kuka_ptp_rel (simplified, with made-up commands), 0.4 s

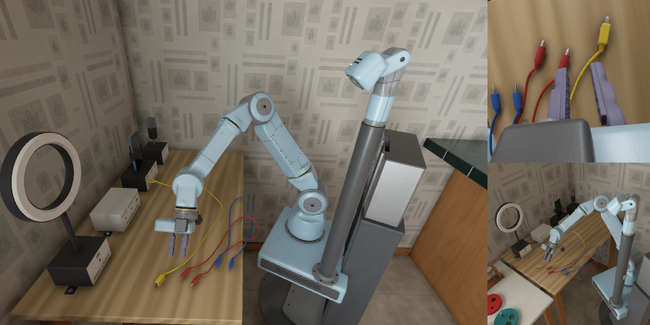R joints -14 33 49 108 9 34 -84, 321 464 69, -24 57 -78, 91 41 1, 22. Torso joints 349. Base. Camera -25 825 631, 37 -79 -49, -89 -45 5

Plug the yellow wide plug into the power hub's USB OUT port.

PTP_REL {A1 -1.38, A2 0.29, A3 -1.13, A4 -0.45, A5 0.41, A6 -1.37, A7 1.64}
